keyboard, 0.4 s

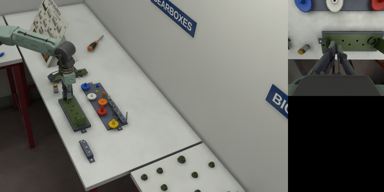R -263 1045 1163, 0 100 0, 49 0 -87, 4. Base. Camera 1921, 6 66 75, 100 -9 0

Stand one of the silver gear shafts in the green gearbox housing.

> f14 x4
